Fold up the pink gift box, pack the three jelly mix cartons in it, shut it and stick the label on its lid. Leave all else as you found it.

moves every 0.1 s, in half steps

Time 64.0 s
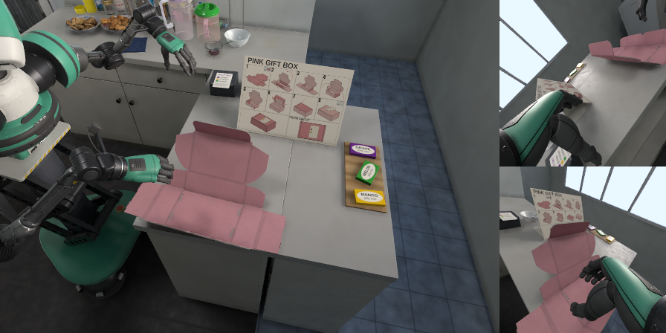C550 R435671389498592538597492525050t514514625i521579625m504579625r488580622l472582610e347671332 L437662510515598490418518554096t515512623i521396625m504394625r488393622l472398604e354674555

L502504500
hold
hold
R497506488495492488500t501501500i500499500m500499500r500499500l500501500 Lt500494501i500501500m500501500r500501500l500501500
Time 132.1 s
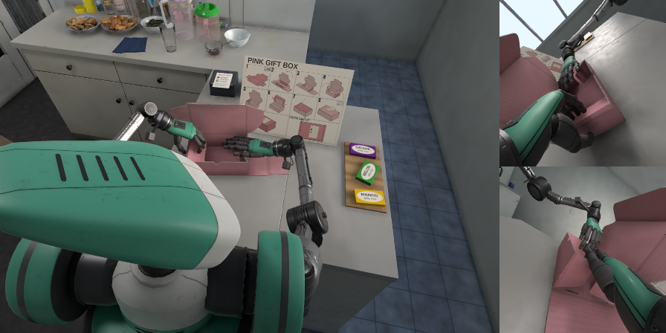C550 R499717438444583499419446523028t551605574i526643597m504653602r482644598l460623584e545681354 L451705442507600500400507494041t515479624i521425625m504422625r487426621l472425609e388671371

Rt500499502 L503530512499500518500t500495499i500504499m500504499r500501500l500504500
Rt501498502 L505534510499500512500m500503500
Rt503498502 L504534506501500508500t500497500i500503500
Rt501498502l500496504 L500526504500500502500t500498500i500503500m500502500l500502500
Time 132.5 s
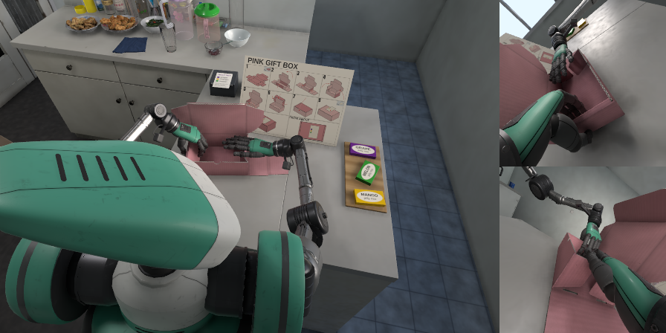C550 R499717438444583500419445523028t551605575i526643597m504653602r482644598l460625583e545681354 L451711443497600500400497494033t515475623i521428625m504426625r487427621l472428609e391670372

Rt502498502l500496505 L494512502500500494500t500498500i500503500m500502500
Rt500499501l499497503 L492502503501500492500t500497500i500504500m500502500l500502500
Rt500499501 L494502502502500494500t500496500i500505500m500503500
L496500502500500494500t500495499i500506499m500503500r500501500l500502500
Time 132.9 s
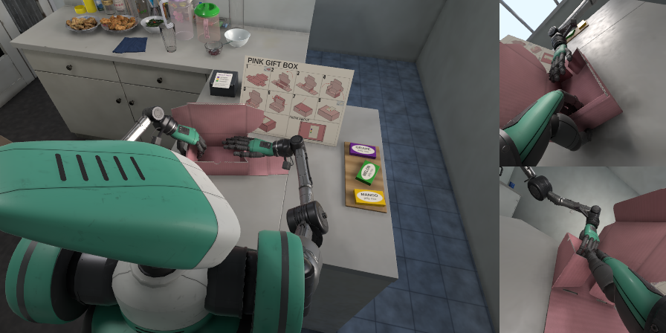C550 R499717438444583500419445523028t550605574i526643597m504653602r482644598l460623585e545681354 L451712443502600501400502494028t515472623i521430625m504428625r487427621l472430609e390672371

Rt500499502 L496500502500500494500t500494499i500507499m500504500l500503500
Rt500499502 L496500502500500494500t501493499i500507499m500504500
Rt499499502 Lt501493498i500507499m500504499r500501500l500502500
L498502502500500496500t501491498i500507499m500504499l500503500
